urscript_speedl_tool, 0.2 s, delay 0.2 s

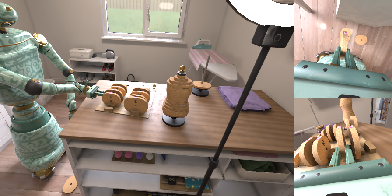R -272 573 937, 98 9 -18, -18 0 -98, 15. L -603 986 1060, 15 97 -17, -12 -15 -98, 15. Base. Camera 1443, 2 53 85, 100 -5 0

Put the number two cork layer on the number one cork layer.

speedl(in_tool([0.126, 0.000, -0.085, 0.03, -0.04, 0.00]), a=5) # right
rq_move(255) # right
speedl(in_tool([0.000, 0.000, 0.000, 0.00, 0.00, 0.00]), a=5) # left
rq_move(254) # left
set_base([0.000, 0.000, 0.00])
